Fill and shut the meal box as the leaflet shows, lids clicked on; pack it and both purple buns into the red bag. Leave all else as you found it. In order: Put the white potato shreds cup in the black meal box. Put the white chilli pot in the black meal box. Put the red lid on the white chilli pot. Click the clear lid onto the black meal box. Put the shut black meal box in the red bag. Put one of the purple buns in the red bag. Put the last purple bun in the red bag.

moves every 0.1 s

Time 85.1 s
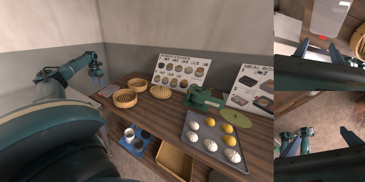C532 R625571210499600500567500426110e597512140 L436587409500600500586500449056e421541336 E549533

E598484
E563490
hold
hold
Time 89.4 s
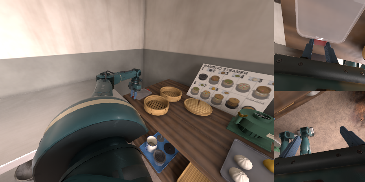C530 R615572175500600500543500410110e568513116 L489609412487598488566500425031e459546355 E565530

L500477500
L501470500
L500467500
L500467500
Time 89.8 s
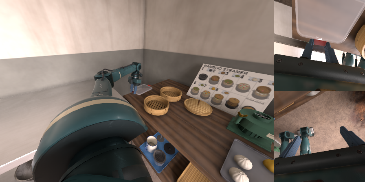C530 R615572175500600500543500410110e568513116 L489596412487599489566500425031e458545355 E565530

L500474500
L500484500
L500493500
hold
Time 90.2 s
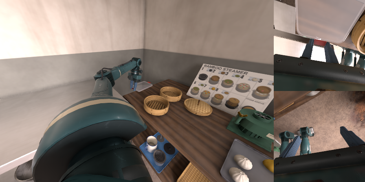C530 R615572175500600500543500410110e568513116 L489589412487598488566500425031e459544355 E565530

hold
hold
L504499496500499500500
L509497491500498500500
L517494484500497500500
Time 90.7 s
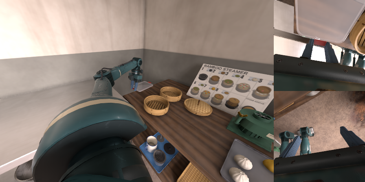C530 R615572175500600500543500410110e568513116 L491589411487598488567500426031e458543354 E565530

L524492477500496500500
L531490470500494500500
L535489465499493500500
L538488462499492500500
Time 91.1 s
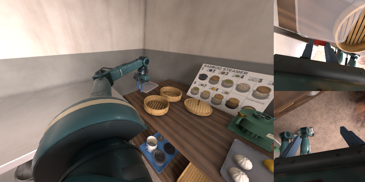C530 R615572175500600500543500410110e568513116 L504585398488599488573501432031e458543354 E565530

L539488462499492500500
L540488461499493499500e513499504
L540487461499493499500e516498504
L539487462499492500500e520499505
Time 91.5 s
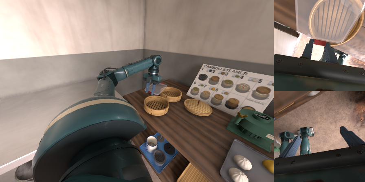C530 R615573175500600500543500410110e568513116 L522580382490599486581500441031e463544356 E565530

L537489464499492500500
L533490468500494500500
L527491474500495500500
L519494482499496500500
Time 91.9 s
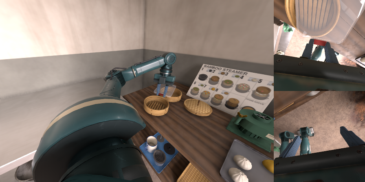C530 R615573175499600500543500410110e568513116 L537575368491599486586501449031e473544357 E565530

L511496488
L505498494500499499500
hold
hold
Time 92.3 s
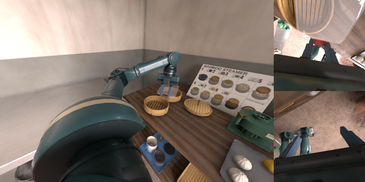C530 R615573175500600500543500410110e568513116 L540574365492599485587500451031e475544358 E565530

hold
hold
B501498498
B503495492
B505490483
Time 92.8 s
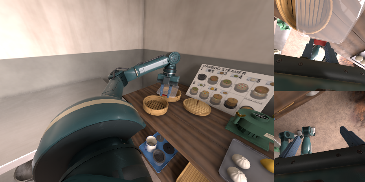C530 R615572175500600500543500410110e568513116 L540574365492599485587499451031e475544357 E565530

B508484474
B510479466
B512475459
B513471453
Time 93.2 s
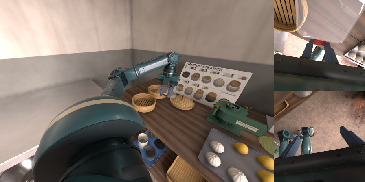C530 R615573175500600500543500410110e568513116 L540575365492598485587500451031e475544357 E565530

B515468447
B516466444
B516464441
B516463440
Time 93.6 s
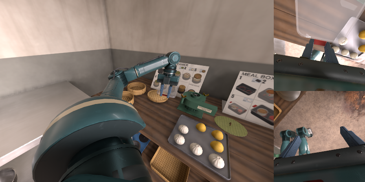C530 R615573175500600500543500410110e568513116 L540575365492598485587500451031e475544357 E565530

B516464441
B516465442
B516467445
L500500500 B514469450
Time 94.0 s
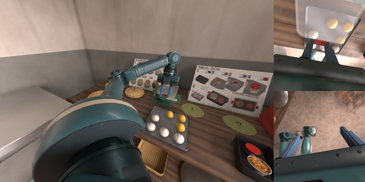C530 R615573175499600500543501410110e568514116 L540574365492598485587500451031e475544358 E565530

B513472455
B511477462
B509482469
B507486477
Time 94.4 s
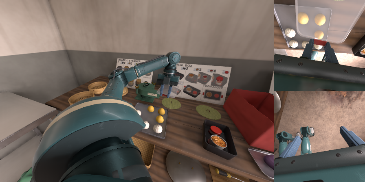C530 R615573175499600500543501410110e568514116 L540575365492598485587500451031e475544358 E565530

B504491486
hold
hold
hold
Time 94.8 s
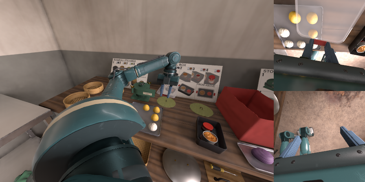C530 R615573175500600500543500410110e568513116 L540574365492599485587500451031e475544358 E565530

hold
hold
hold
L504501496
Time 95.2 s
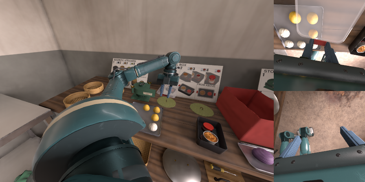C530 R615573175500600500543500410110e568513116 L540575365492599485587500451031e475544358 E565530

L509503491
L516505484
L522506478
L529508471
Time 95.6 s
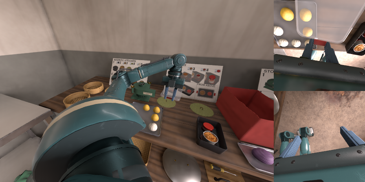C530 R615573175500600500543500410110e568513116 L546576358492599485587500451031e481546358 E565530

L535510465e531500498
L538511463e533496497
L538511462
L537511462
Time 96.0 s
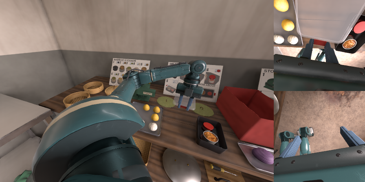C530 R615572175499600500543500410110e568513116 L563581343491599485587500451031e495545356 E565530

L538511462
L537511464
L536511465500500500500
L531510469
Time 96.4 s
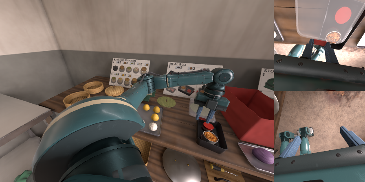C530 R615572175500600500543500410110e568513116 L580586326491598485587500451031e513548350 E565530

L525507475
L518505482
L511503489
L505502495
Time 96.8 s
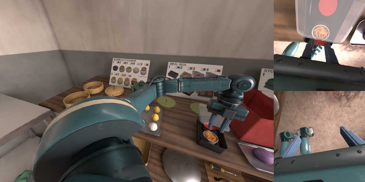C530 R615572175500600500543500410110e568513116 L588588318491598485587500451031e522549345 E565530

hold
L500500500
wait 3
L500499501
L499499501
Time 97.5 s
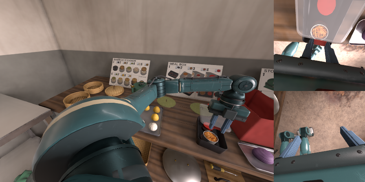C530 R615572175500600500543500410110e568513116 L588588318492599485587500451031e522549345 E565530

hold
hold
hold
L498502496
L494503491501499500500
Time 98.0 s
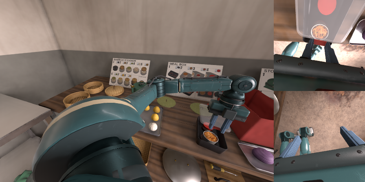C530 R615572175500600500543500410110e568513116 L588588317492598485587500451031e522549345 E565530

L490505483502499499500
L487508477502500498500
L485511475502500499500e494503503
L486512477502500499500
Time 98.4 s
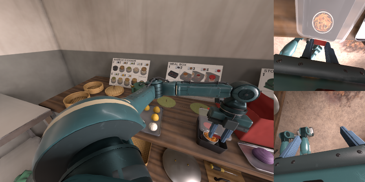C530 R615572175500600500543500410110e568513116 L583592308494599488588500452031e520551346 E565530

L490513483
L495513491501500500500
L498510496
L499507499
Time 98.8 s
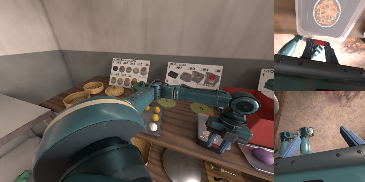C530 R615573175499600500543500410110e568513116 L580598303494599490588500452031e519554346 E565530

L500506500
L500506501
L500504501
L501502501
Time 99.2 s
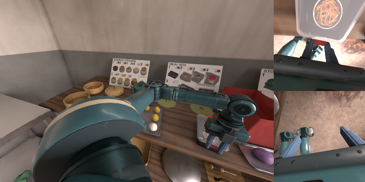C530 R615573175500600500543500410110e568513116 L580600303494599490588500452031e519555346 E565530

L502501503
L503500504
L502500504499500500500
L501500502498500500500
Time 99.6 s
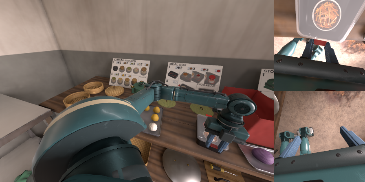C530 R615573175500600500543500410110e568513116 L581600305494599490588500452031e519555346 E565530

L500501501498500501500
L500501500498500502500
L500501499498500502500
L500501499498500501500
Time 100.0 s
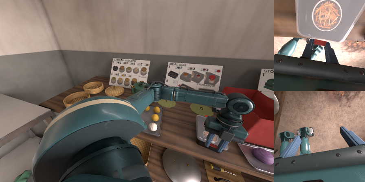C530 R615573175500600500543500410110e568513116 L581601305492599486588500452031e519556346 E565530

hold
hold
L499500500499500500515
L499500500499500500513
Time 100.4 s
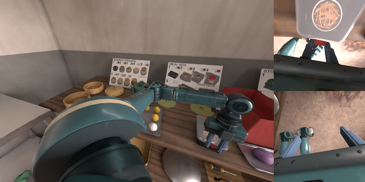C530 R615573175500600500543500410110e568513116 L581601305492599485588500452034e519556346 E565530

hold
hold
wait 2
L501496500
L501491500500501500500
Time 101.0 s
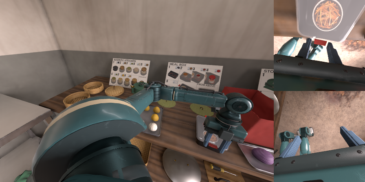C530 R615573175500600500543500410110e568513116 L581600305492598485588500452044e519556346 E565530

L501487502501504500500
L501485504501509500500
L503484507501516499500
L505485510502522499500
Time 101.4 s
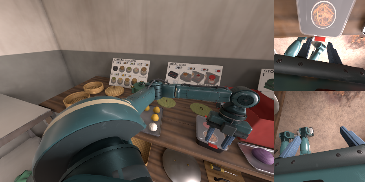C530 R615573175500600500543500410110e568513116 L581594307491599487580500440044e520552346 E565530

L506490512502528498500
L507495514502533497500
L508498515502535497500
L508497515502535497500e503491499
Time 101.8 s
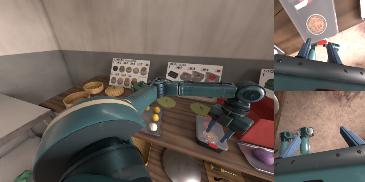C530 R615573175500600500543500410110e568513116 L584591313490599495543500410044e523550345 E565530

L508497515501535496500
L509497515500535496500
L509497515500535497500
L509497515500535496500
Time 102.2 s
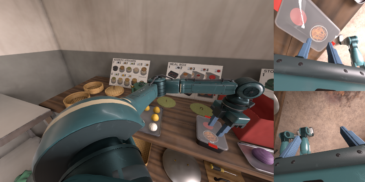C530 R615573175500600500543500410110e568513116 L588589319493600500491500400044e523547345 E565530

L508497514500535496500
L508497513499533497500
L507497512499529497500
L506498509499524498500e499495501
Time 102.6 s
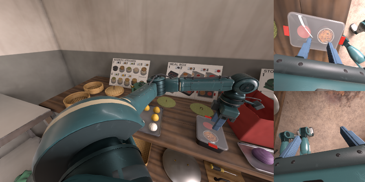C530 R615573175500600500543500410110e568513116 L591588325499600501445500417044e522547346 E565530

L504499506499517499500
L503499504500510499500
L501500502500505499500
hold
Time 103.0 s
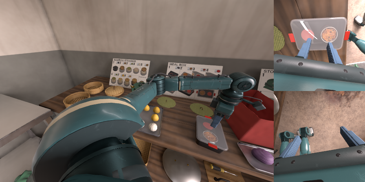C530 R615573175500600500543500410110e568514116 L593588327500600500430500428044e522546346 E565530

hold
hold
L500505500
L500511500
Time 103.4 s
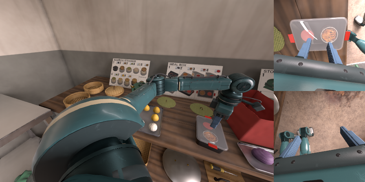C530 R615573175500600500543500410110e568514116 L593589327500600500430500428044e522546346 E565530

L500518500
L500523500
L500522500
L500519500
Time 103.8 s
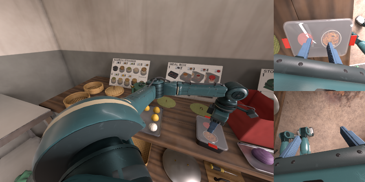C530 R615573175500600500543500410110e568514116 L593598327500600500430500428044e521551346 E565530

L500514500
L500512500
L500514500
L499516500
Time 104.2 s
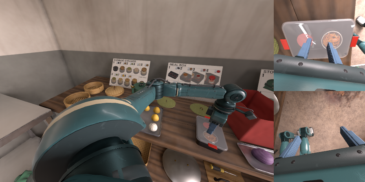C530 R615573175500600500543500410110e569514116 L593600328501600500430501428044e521552346 E565530

L499515500
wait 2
L499510500
L499505500500501501500
L498497498500503501500
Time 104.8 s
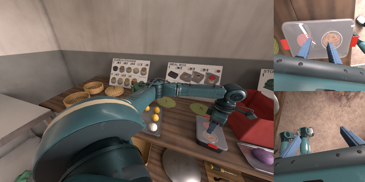C530 R615573175499600500543500410110e568514116 L593599327500600500430500429044e521552346 E565530

L497489495500507501500
L495482491501514500500
L492483486502521501500
L489489482502528501500e498491502
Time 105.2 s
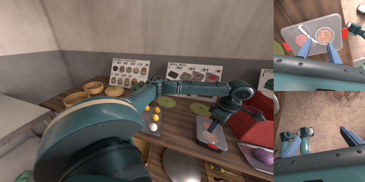C530 R615573175500600500543500410110e568513116 L590593322499600502414500449044e521549346 E565530

L487495479502533501500
L486498478502535501500
L487499477503536501500
L487499477503535500500
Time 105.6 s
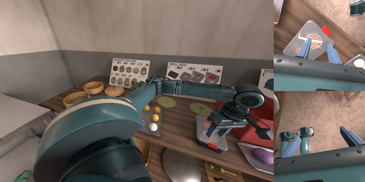C530 R615573175500600500543500410110e568513116 L585592314500600506400500494044e521547346 E565530

L487499478502534500500
L489499481502529500500
L491500484502524500500
L494500489501517499500
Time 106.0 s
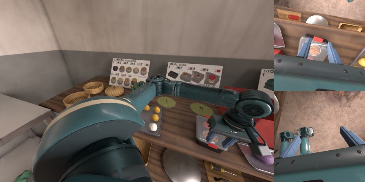C530 R615573175500600500543500410110e568513116 L580591304504599509409500541044e521547346 E565530

L496500493500511500500e499496501
L498500497500505500500
hold
hold
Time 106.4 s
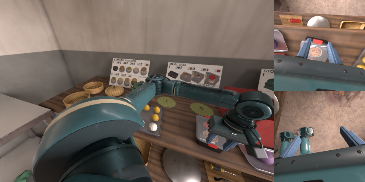C530 R615573175499600500543500410110e568513116 L579591303505599509412500548044e520546347 E565530

L501503500
L502507501
L502513502
L502519502
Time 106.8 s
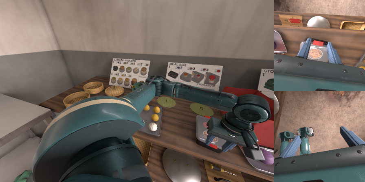C530 R615573175500600500543500410110e568513116 L580595304505599509412500547044e520548347 E565530

L502524503
L502525503
L502523503
L502520503
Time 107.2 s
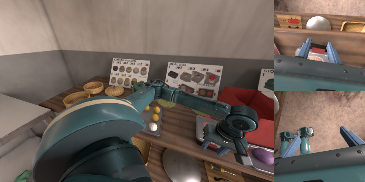C530 R615573175500600500543500410110e568513116 L581605305505599509412500547044e520553346 E565530

L502515503
L502510504
L501506503
L501504501
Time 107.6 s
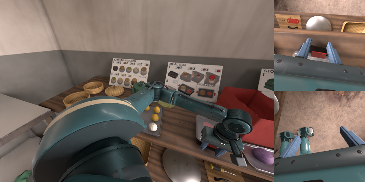C530 R615573175500600500543500410110e568513116 L581610306505599509412500547044e519555346 E565530

hold
hold
hold
L500500500500500500478
hold
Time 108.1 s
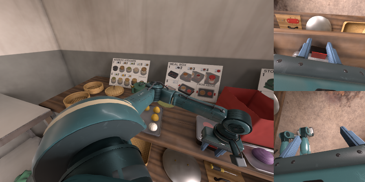C530 R615573175500600500543500410110e568513116 L581610306505599509412500547037e519555346 E565530

hold
hold
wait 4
L500499500
L500497500
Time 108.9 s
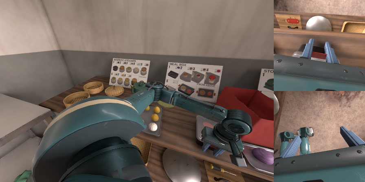C530 R615573175500600500543500410110e568513116 L581610306505599509412500547031e519555346 E565530

L500493500
L500489501
L500484500
L500480500
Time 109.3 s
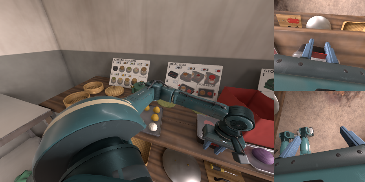C530 R615573175500600500543500410110e568513116 L581606306505599509412500547031e519553346 E565530

L500479500
L500480500
L500485500
L500490500
